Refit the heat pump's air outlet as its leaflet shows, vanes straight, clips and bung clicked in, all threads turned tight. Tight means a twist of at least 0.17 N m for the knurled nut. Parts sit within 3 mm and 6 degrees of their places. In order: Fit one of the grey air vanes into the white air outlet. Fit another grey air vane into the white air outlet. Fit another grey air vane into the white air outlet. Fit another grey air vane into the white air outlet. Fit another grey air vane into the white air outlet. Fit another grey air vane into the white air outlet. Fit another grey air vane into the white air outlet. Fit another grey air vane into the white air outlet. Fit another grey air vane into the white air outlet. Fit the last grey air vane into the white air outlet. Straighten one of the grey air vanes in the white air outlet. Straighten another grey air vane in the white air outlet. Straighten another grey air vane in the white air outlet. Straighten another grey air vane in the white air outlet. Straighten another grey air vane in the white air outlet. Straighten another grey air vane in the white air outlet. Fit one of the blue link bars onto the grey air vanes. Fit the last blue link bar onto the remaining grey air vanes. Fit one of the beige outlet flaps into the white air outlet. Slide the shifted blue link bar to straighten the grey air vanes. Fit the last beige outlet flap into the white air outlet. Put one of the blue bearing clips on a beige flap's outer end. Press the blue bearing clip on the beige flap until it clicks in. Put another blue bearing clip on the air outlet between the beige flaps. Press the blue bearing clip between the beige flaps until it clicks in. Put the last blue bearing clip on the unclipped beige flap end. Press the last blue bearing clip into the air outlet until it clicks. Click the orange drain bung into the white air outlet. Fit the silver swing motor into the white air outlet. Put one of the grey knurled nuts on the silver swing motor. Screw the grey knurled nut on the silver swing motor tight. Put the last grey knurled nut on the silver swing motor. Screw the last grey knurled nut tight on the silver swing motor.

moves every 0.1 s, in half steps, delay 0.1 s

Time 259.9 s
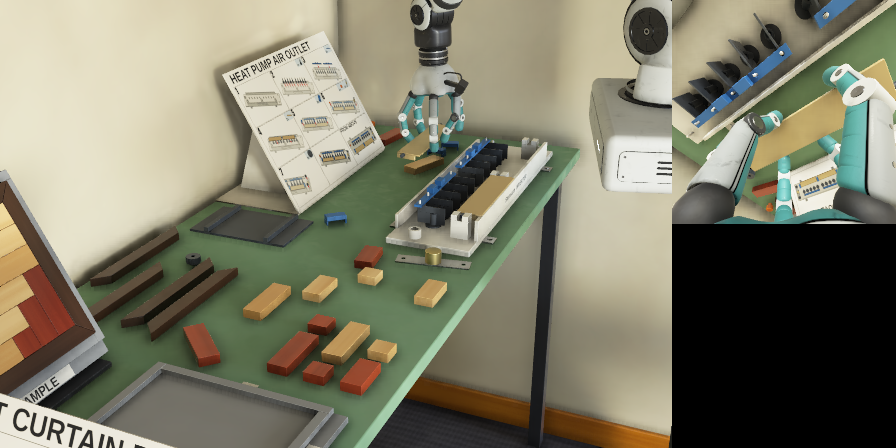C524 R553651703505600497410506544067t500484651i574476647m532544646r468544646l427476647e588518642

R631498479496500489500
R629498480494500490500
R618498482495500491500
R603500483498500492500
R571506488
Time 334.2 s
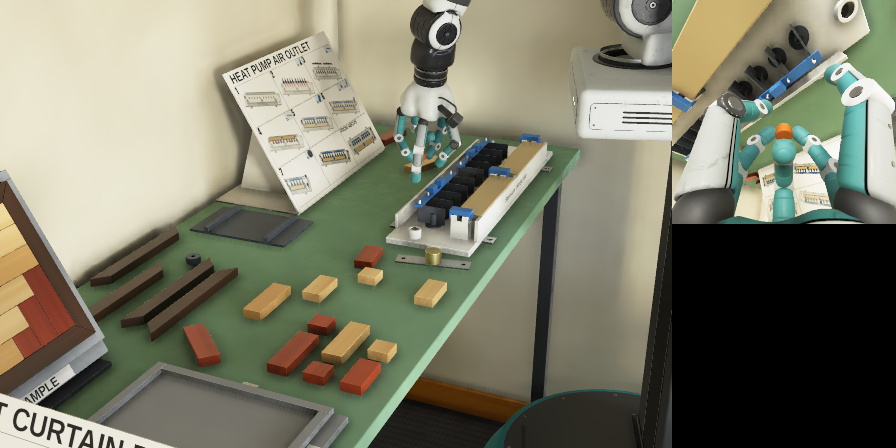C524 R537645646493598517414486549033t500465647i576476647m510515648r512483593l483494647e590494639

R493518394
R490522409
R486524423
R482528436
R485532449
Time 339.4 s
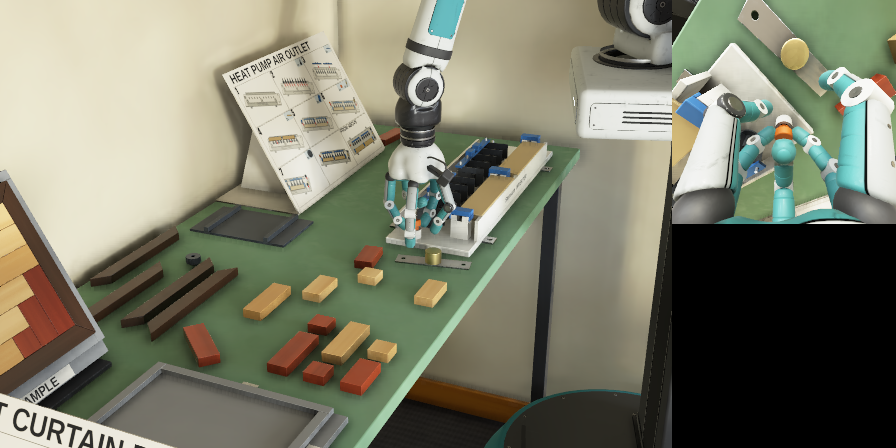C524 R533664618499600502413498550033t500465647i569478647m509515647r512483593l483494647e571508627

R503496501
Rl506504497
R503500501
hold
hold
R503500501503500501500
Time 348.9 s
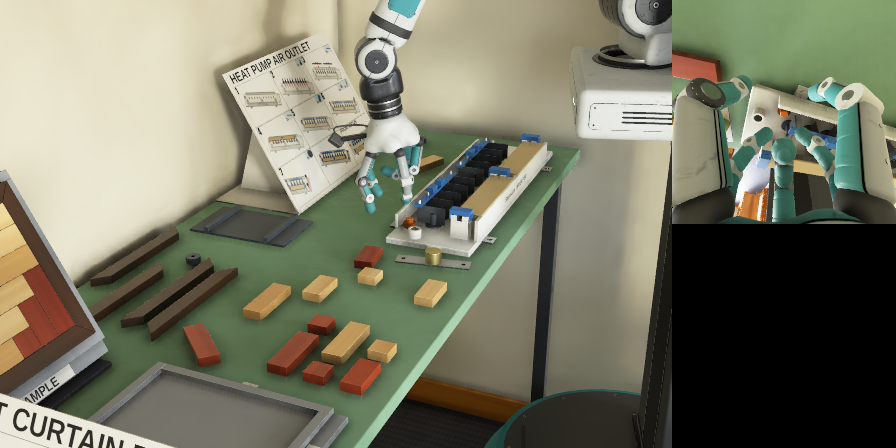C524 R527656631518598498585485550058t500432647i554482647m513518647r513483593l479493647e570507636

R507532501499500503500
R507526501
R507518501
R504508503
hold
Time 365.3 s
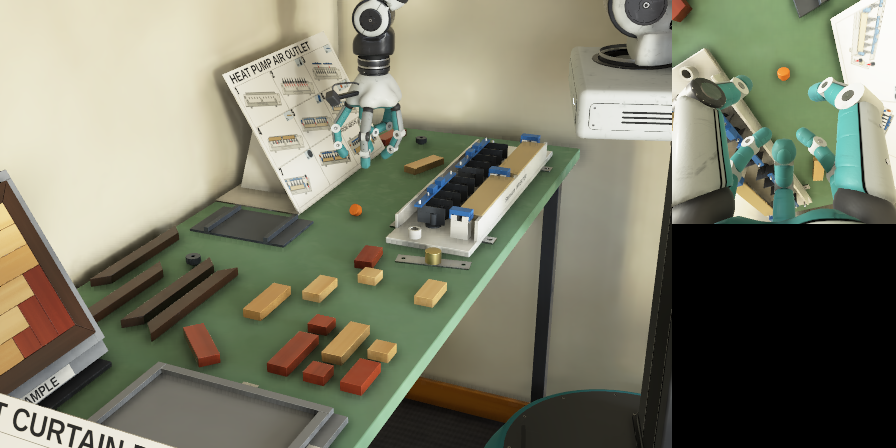C524 R515644660500600500526500597059t500432647i554482647m514520647r512483593l477492646e578501650

hold
hold
Rt500504500i499501500m505507500r497504513l491497500
Rt500507500i496502500m506508500r474535549l490497500
Rt500510500i493503500r468545551l491497500
Rt500511500i490503500m503504500
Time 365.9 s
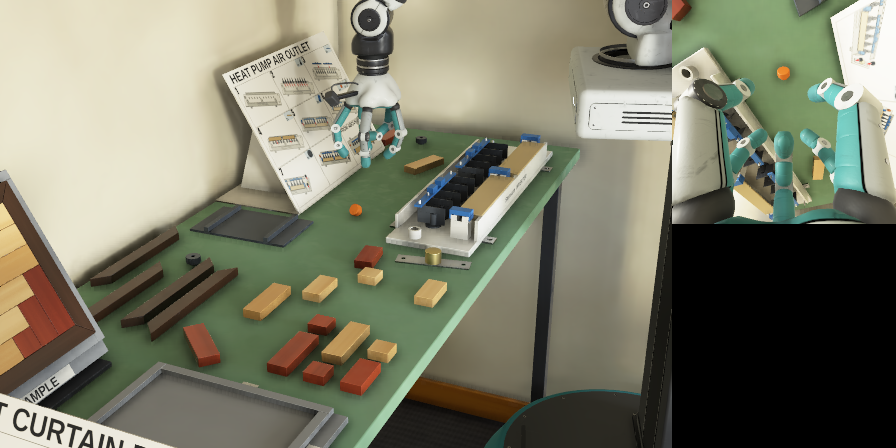C524 R515644660500600500526500597049t500437647i552483647m518526647r502497625l470490646e578501650

Rt500511500i489503500r484522512
Rt500511500i489503500
Rt500511500i489504500
Rt500511500i495502500
Rt500511500i495502500
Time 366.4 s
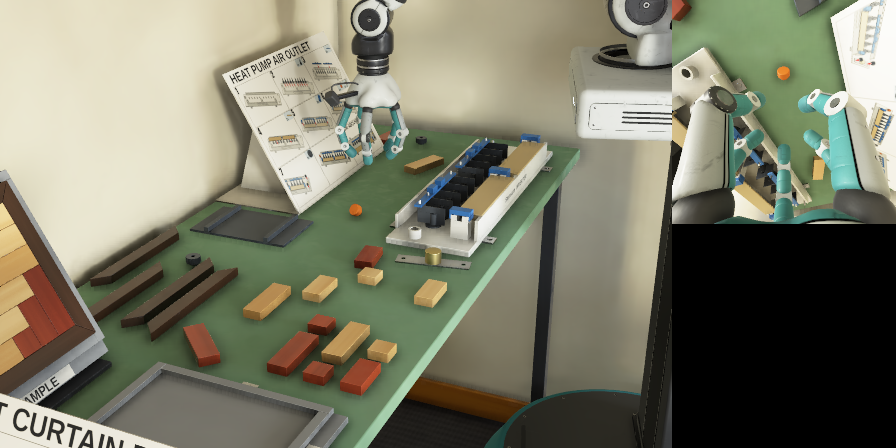C524 R515644660500600500526500597059t500457647i536488647m520528647r480528647l467489646e578501650

Rt500506498i491503497m495493497r505493497l508503497
Rt500501500i499500500m501500500r499500500l500500501
Rt500502500i500499500m501501500l498500500
Rt500508498i492503497m496494497r504494497l507502497
Rt500501500i501500500m501502500r499502500l498499500
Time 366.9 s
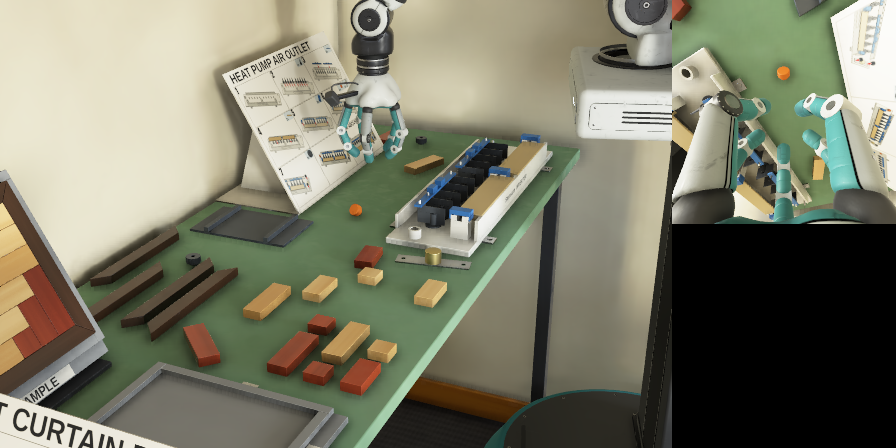C524 R515644660500600500526500597053t500463647i533489646m520527646r480527646l468490646e578501650

Rt500500501m502502501r499503501
Rt500498501r497505502
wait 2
Rm500501500
hold
R504498503
hold
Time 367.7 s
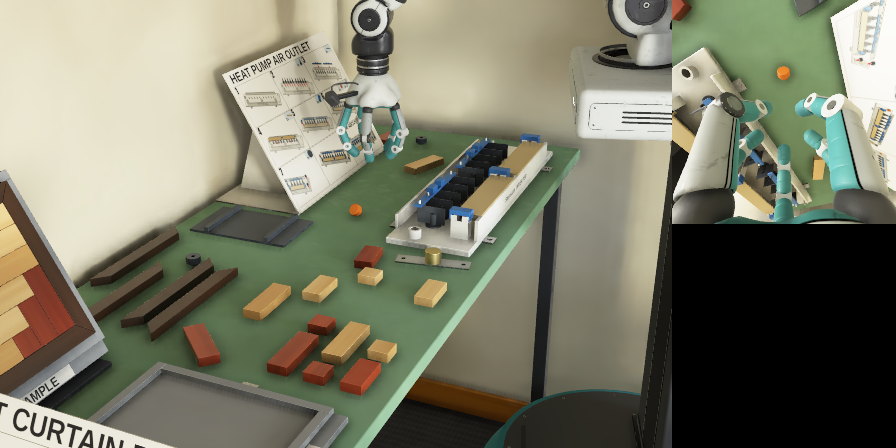C524 R515644660500600500526500597054t500465646i533489646m521528646r480528646l467489646e578501650

hold
hold
Rt500488500i511496500m495493500r505493501l508503500
hold
Rr511485492
Rr511485492l503501500
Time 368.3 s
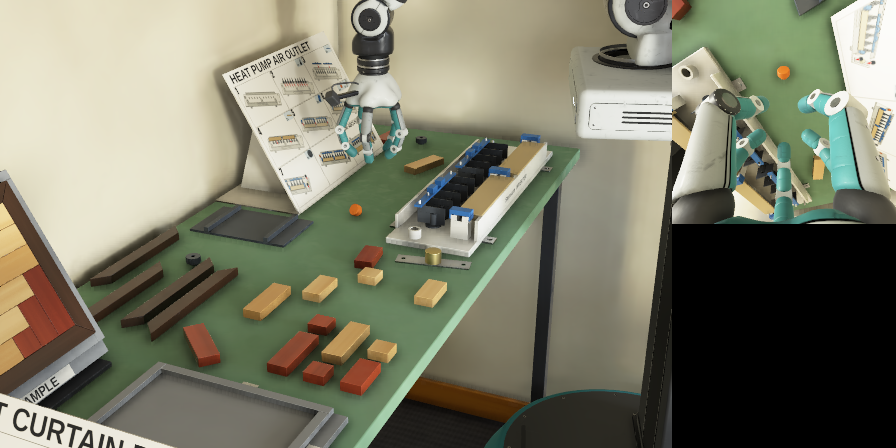C524 R516644660500600500526500597053t500456646i540487646m517524647r483524647l472491646e578501650

Rr510485491
Rr510487489
Rr509487488
Rr509488487
Rr508489486
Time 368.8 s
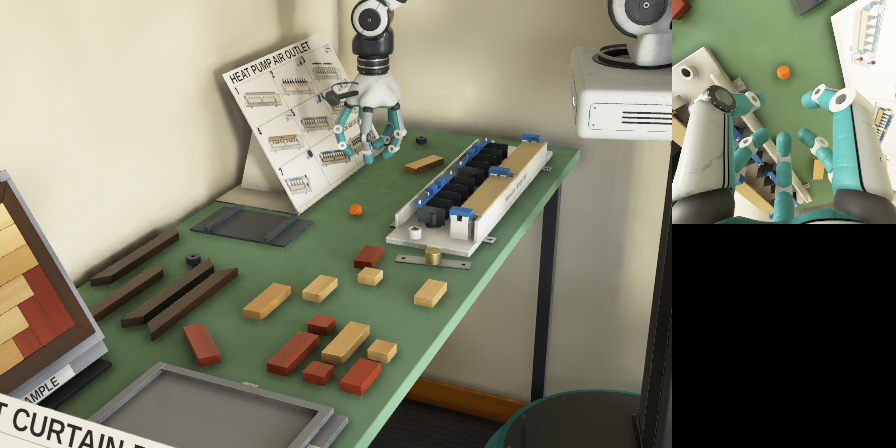C524 R516644660500600500526500597035t500453646i544486646m516522646r498503633l475492646e578501650

Rr507490485
Rr507491485
Rr506492484
R500498500r505493484
R495500496r503495486
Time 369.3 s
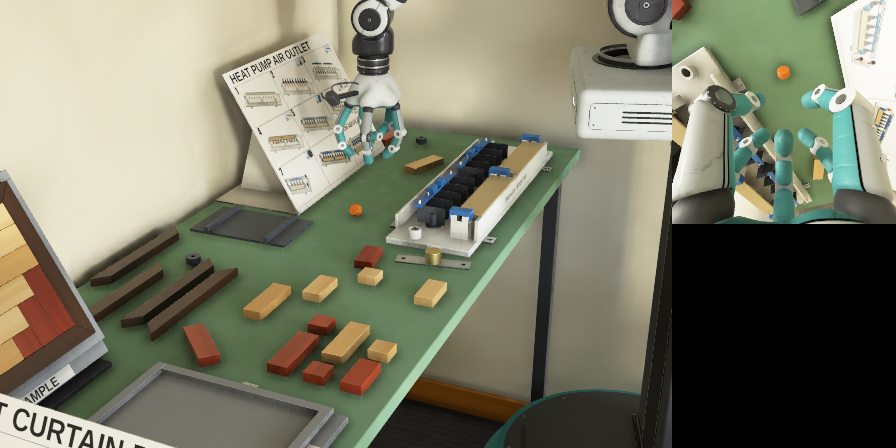C524 R516644660500600500526500597043t500453646i544486646m516521646r509487611l475492646e578501650

R490506490500498500500r502497488
R473524476500496500500
R457540465500496500500r500500495
R458554466500496500500
R469556474
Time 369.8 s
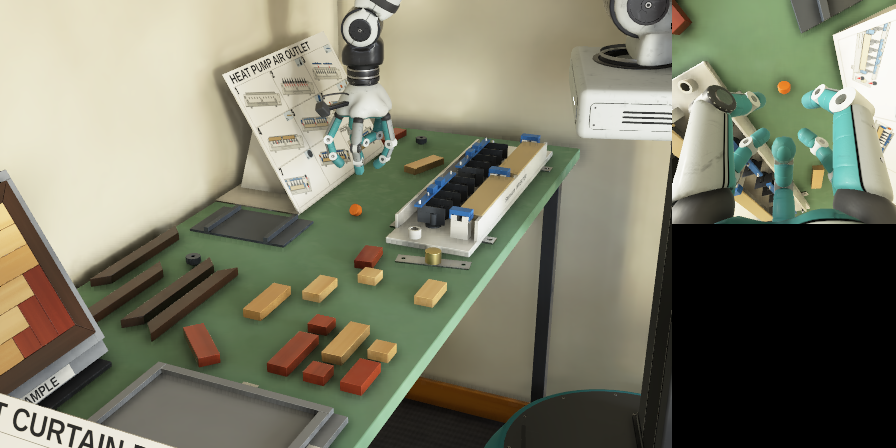C524 R508651654501600500524500597047t500453646i544485646m516521646r512483594l475492646e569509647

R485540486
R495522496
hold
hold
R503498501
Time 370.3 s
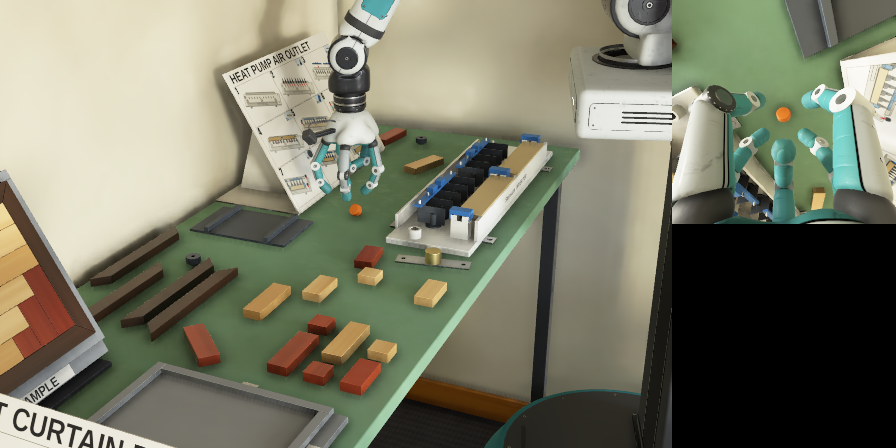C524 R505659651500600500523500597047t500453646i544485646m516521646r512483593l475492646e564513647

hold
R503500501
R503506501
R503514501
R501526502500502500500
R501532502
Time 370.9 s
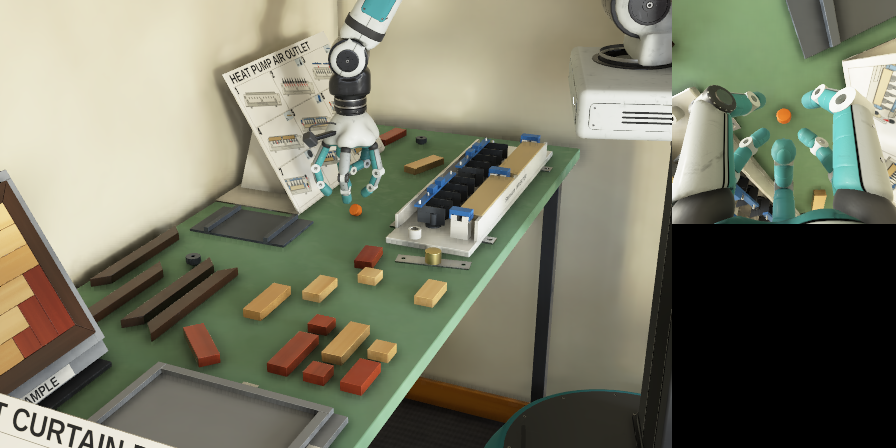C524 R505661651500600500523500597047t500453646i544485646m516521646r512483593l475492646e562515647

R503528501501502502500
R503520501
R503510501
hold
hold
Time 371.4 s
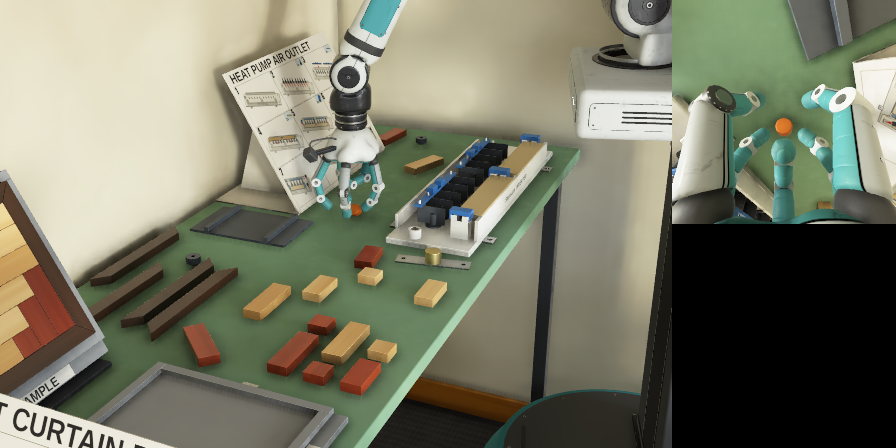C524 R505667651500600501524500597047t500453646i544485646m516521646r512483593l475492646e560518647

hold
R501502502
R501504502
R501508502
R503510501
R503510501
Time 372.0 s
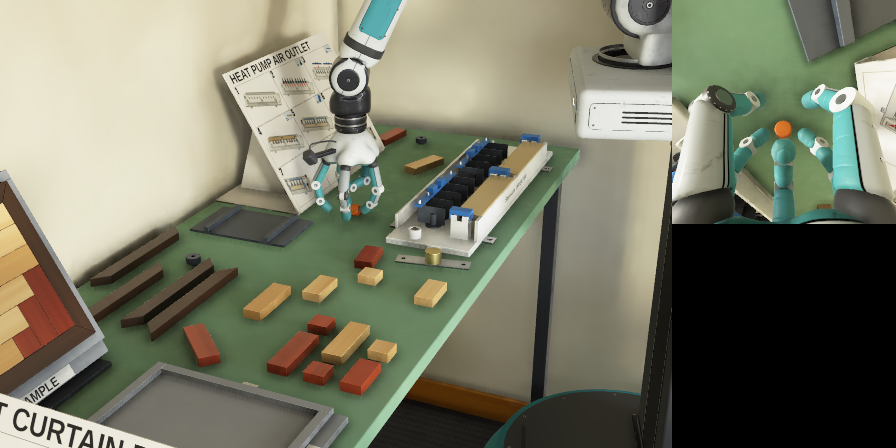C524 R505669651500600501524500597047t500453646i544485646m516521646r512483593l475492646e559519647

R503506501
R501504502
hold
R504500503
hold
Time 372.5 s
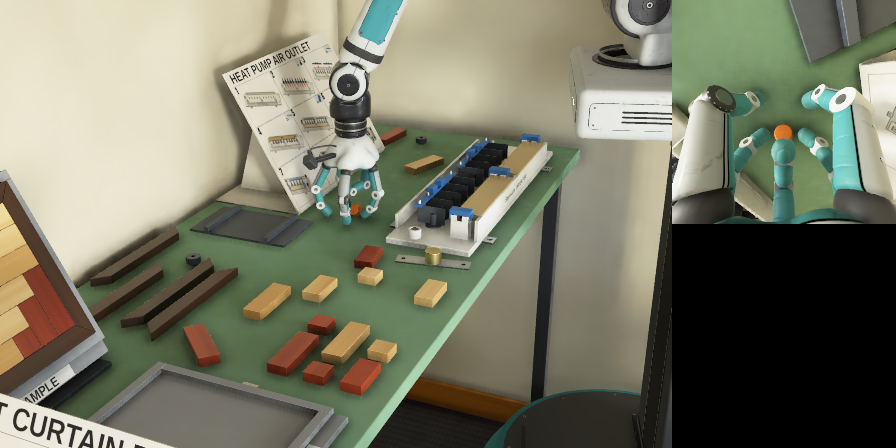C524 R505671651500600501524500597047t500453646i544485646m516521646r512483593l475492646e558521647

hold
Rm498497500l504501500
hold
Rm498497500
Rm498497500l504501500
hold
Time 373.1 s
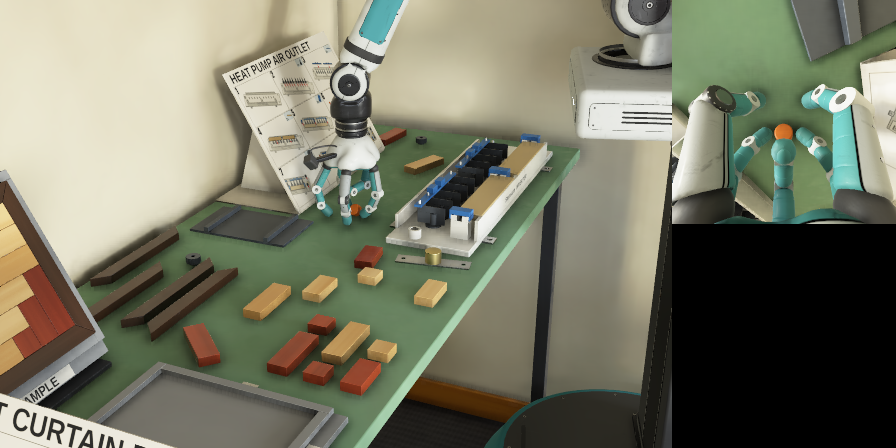C524 R505671651500600501524500597045t500453646i544485646m514519646r512483593l478493646e558521647

hold
Rm499499500
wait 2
Rm498497500l504501500
hold
Rm498497500
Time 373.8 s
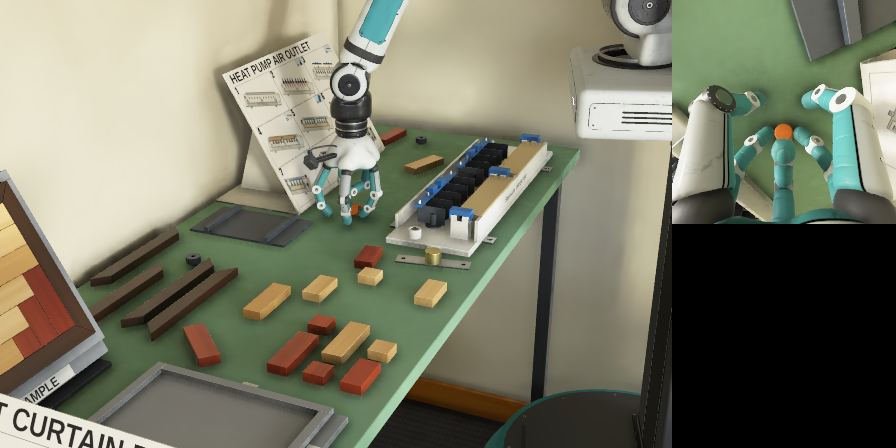C524 R505671651500600501524500597043t500453646i544485646m512516647r512483593l481494647e558521647

Rm497497499l504502499
Rm497497500l504503499
hold
Rm497496499l505504498
Rm495495497l506505497
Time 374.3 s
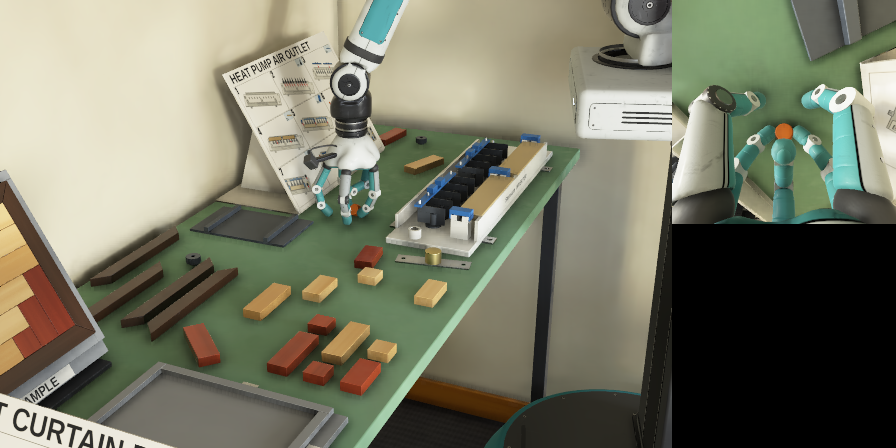C524 R505670651500600501524500597042t500453646i544485646m511515648r512483593l483494648e558521647

Rm495494496l506505496
hold
hold
R501492502
R501480502
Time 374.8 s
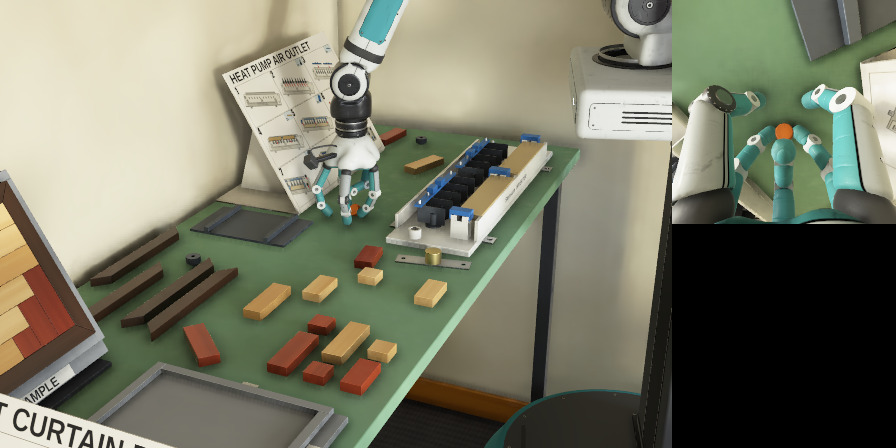C524 R505671651500600501524500597041t500453646i544485646m511514648r512483593l483495647e558521647

R501458502497500502500
R500438504496500505500
R497440511490500510500
R493454516486500515500
R490474519481500520500
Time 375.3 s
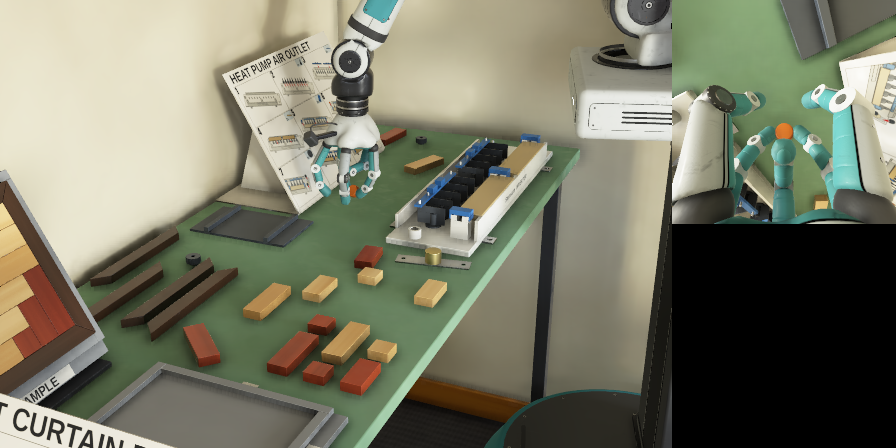C524 R504660652496600497524504597041t500453646i544485646m512514648r512483593l483495647e565513648

R488488520479500523500
R491496521479500523500
R493500520481498522500
R496500518481498522500
R500500516480500525500
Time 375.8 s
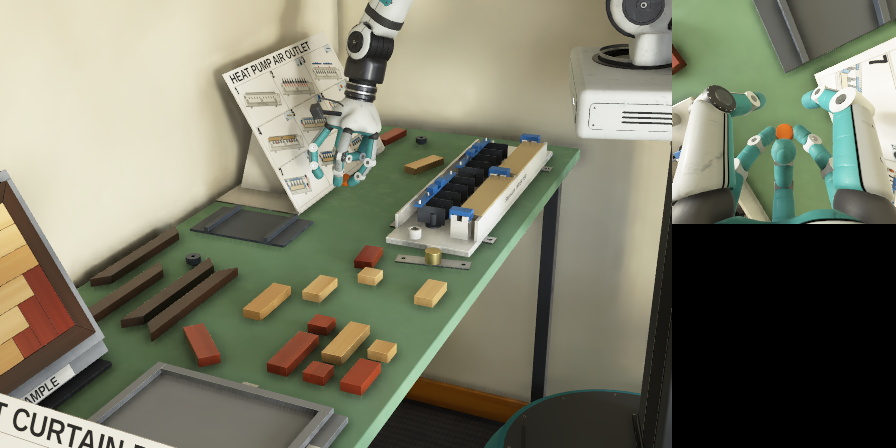C524 R500656657475594477520528594041t500453646i544485646m512514648r512483593l483496647e569511658

R505498513478500526500
R514500508478498526500
R519500501477498529500
R522500494477500529500
R526500492477500529500
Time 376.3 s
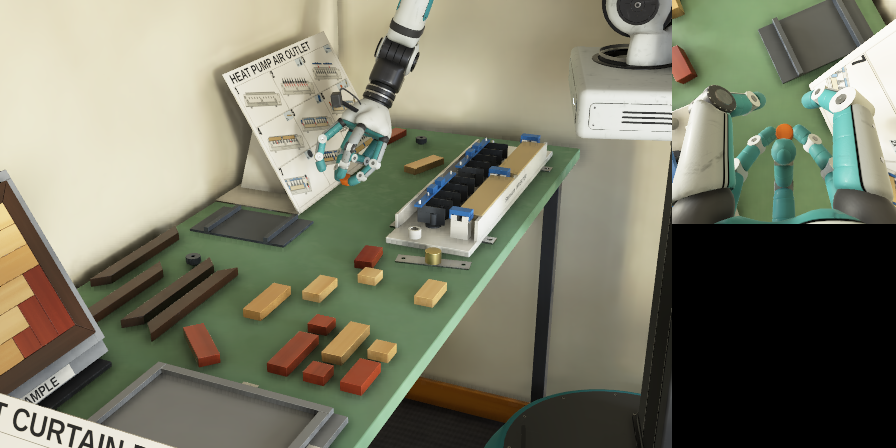C524 R502656658456581461512548587041t500453646i544485646m512514648r512483593l483496647e569513666

R525506491477500529500
R524514489478500526500
R518530492484500520500
R513544495490500515500
R508540498
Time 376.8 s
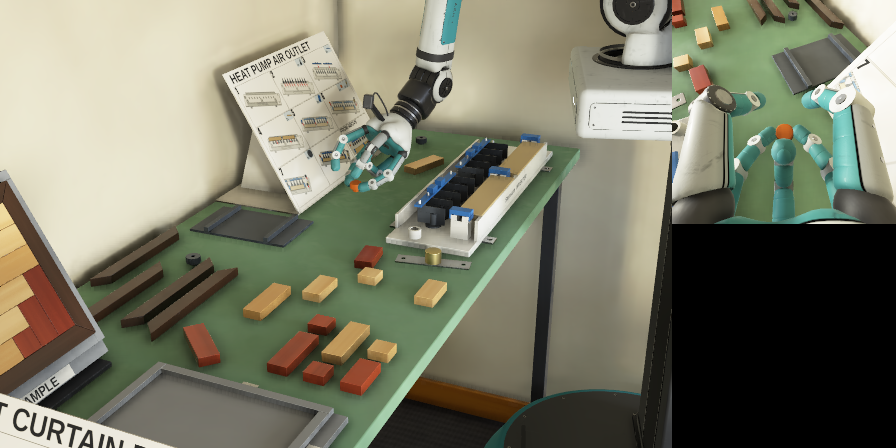C524 R507659656439560448499565576041t500453646i544485646m512514648r512483593l483496647e566523677

R506524499
R502510499
R502502499
hold
hold
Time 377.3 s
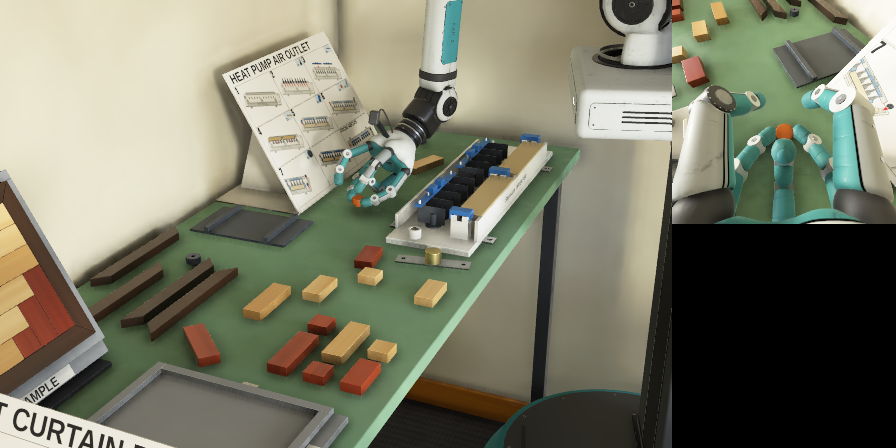C524 R508666655437557447497566575041t500453646i544485646m512514648r512483593l483496647e563530680

hold
R501500502
R500504500
R502508499
R502508499
R503510501
R503510501
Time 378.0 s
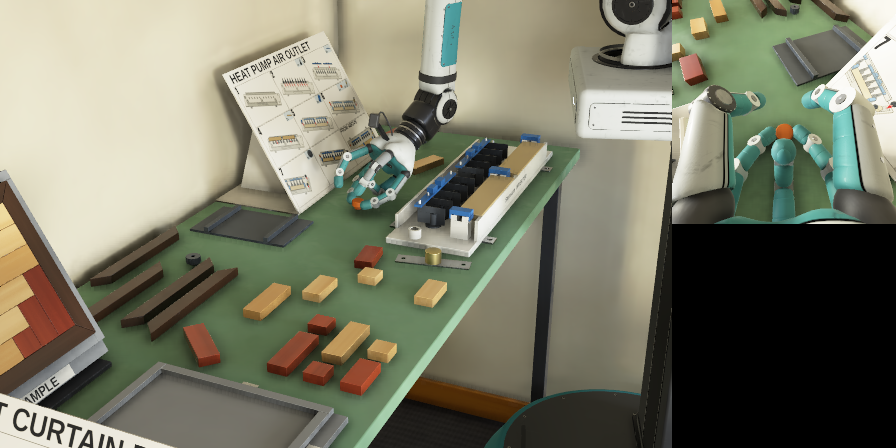C524 R508668655438557447497566575041t500453646i544485646m512514648r512483593l483496647e562532680

R503508501
R503506501
R502504499
hold
hold
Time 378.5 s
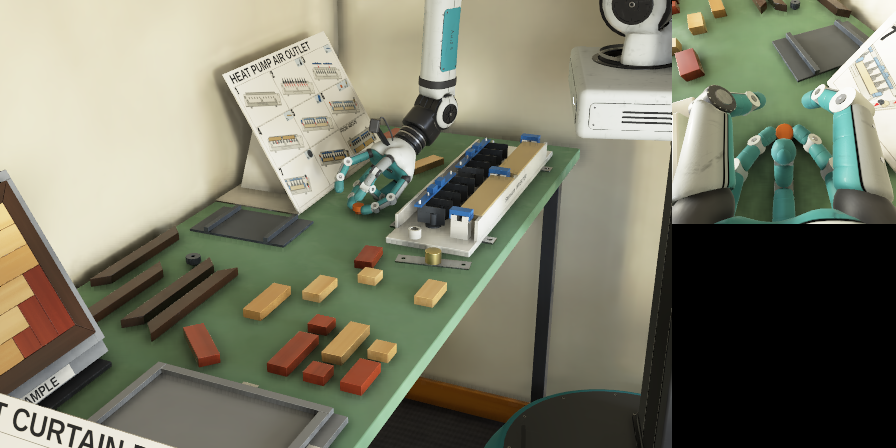C524 R508670655437557447497566575041t500453646i544485646m512513648r512483593l483496647e561533681

hold
Rm502503500l496499500
hold
Rm502503500
Rm502503500l496499500
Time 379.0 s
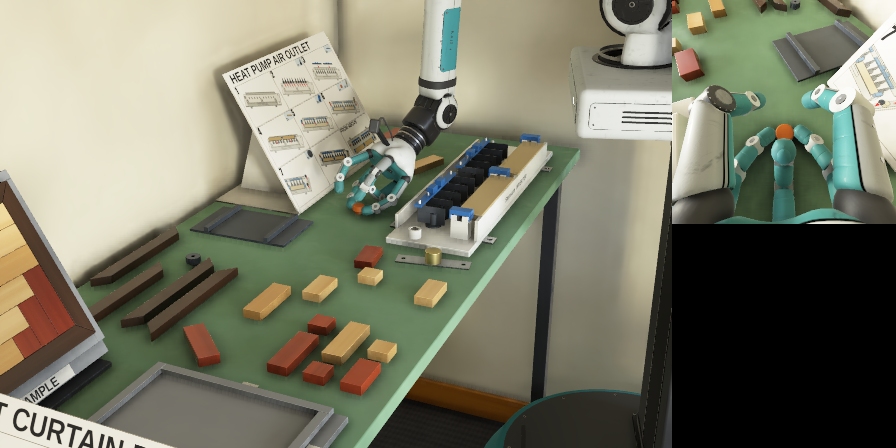C524 R508670655438557447497566575043t500453646i544485646m514516648r512483593l480495647e561533681

Rm502504500l496498500
hold
Rm501504499l497498499
Rm501504499l496498500
hold
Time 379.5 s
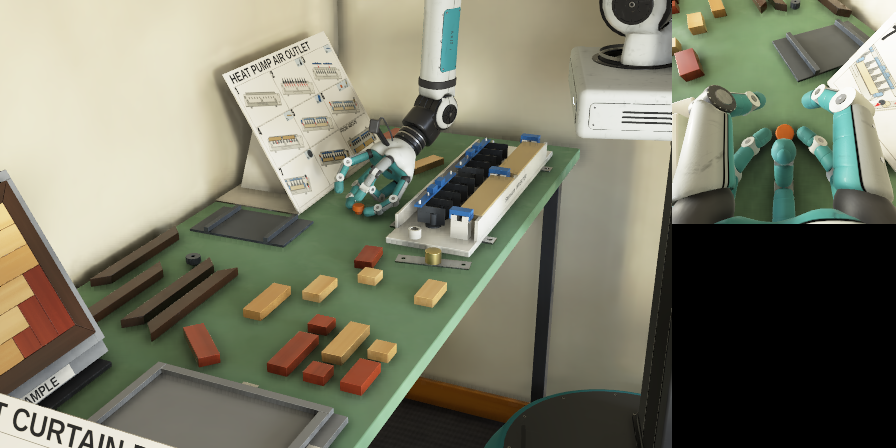C524 R508670655438557447497566575047t500453646i544485646m516521647r512483593l476493646e561533681

hold
hold
R505492504
R509484508
R516474512
R520468514
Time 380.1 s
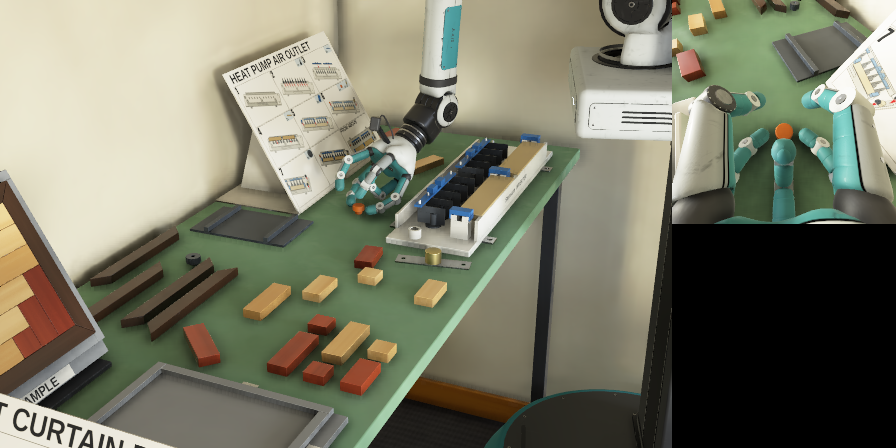C524 R509668656437557447497566575048t500453646i544485646m516522647r512483593l474492647e563530681

R521466518
R521466518
R517472513
R512480509
R506490503
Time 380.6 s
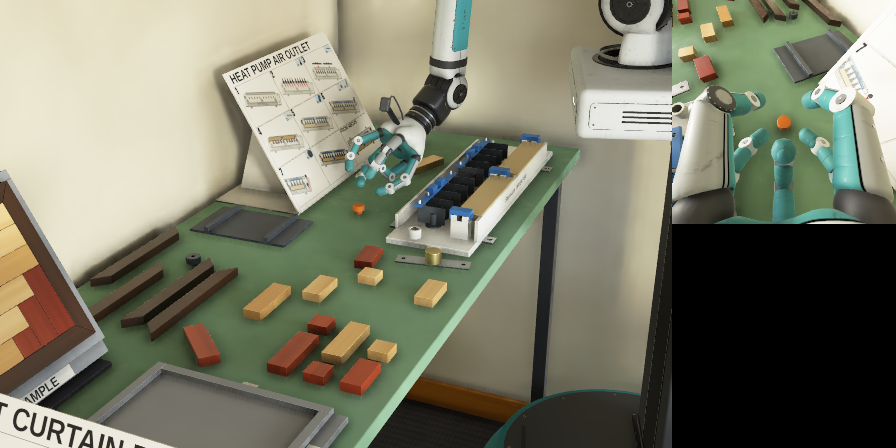C524 R514660660437557447497566575048t500453646i544485646m516522647r512483593l474492647e568524683

hold
hold
hold
R502488499
R502476499503500496500
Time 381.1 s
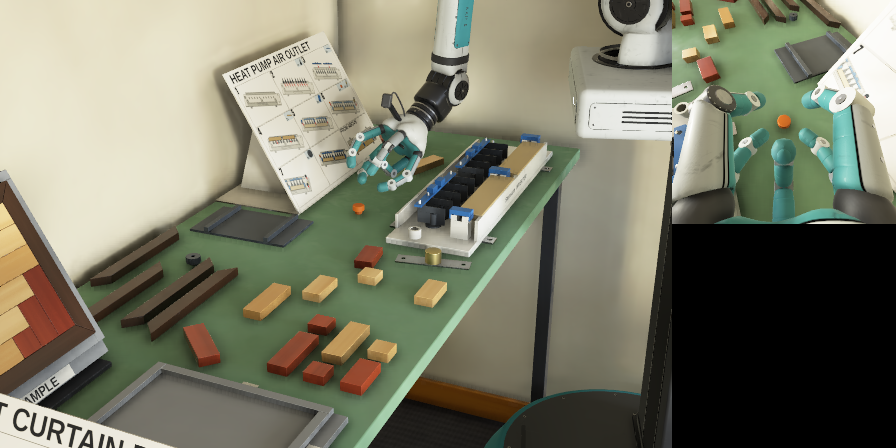C524 R514658660438557447497566575048t500453646i544485646m516522647r512483593l474492647e570523683

R502452499509500488500
R502434499517498481500
R501434497521498477500
R501450497523500471500
R499472498524500470500
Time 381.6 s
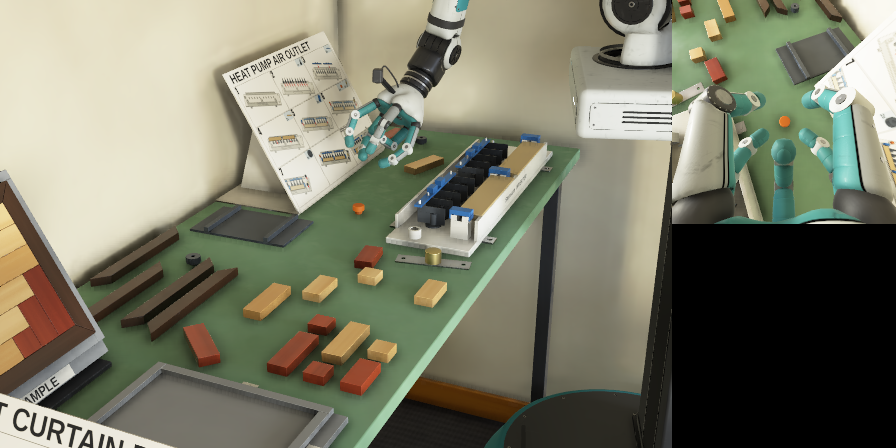C524 R514646660448572455505556583048t500453646i544485646m516522647r512483593l473492647e578508672

R497488499524500470500
R499496498524500473500
R499496498524500473500
R499496498522500474500
R500496500520500475500
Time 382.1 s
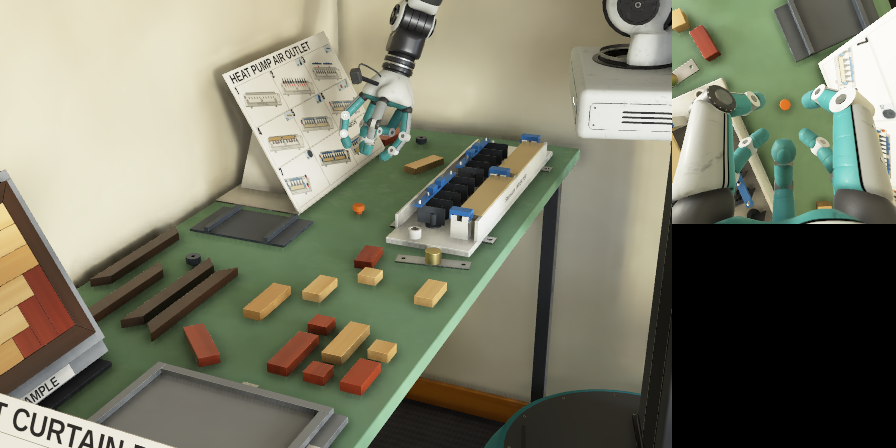C524 R514644660471592475518531593048t500453646i544485646m516522647r512483593l473492647e583500658

R502498499520500475500
R500498500523500476500
R500500500523500476500
R500500500520502475500
R500498500518502479500
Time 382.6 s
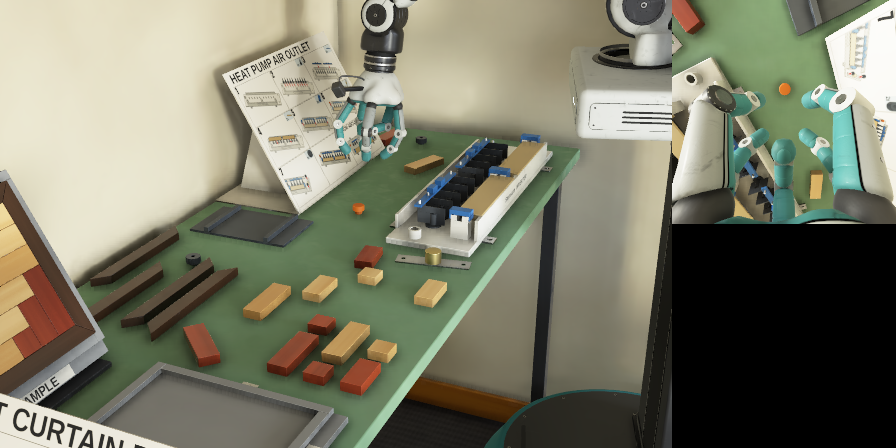C524 R514644660493600493522508597048t500453646i544485646m516522647r512483593l473492647e579501652

R501496502513500486500
R503498501508500493500
hold
hold
Rm502503500r499501505l496499500
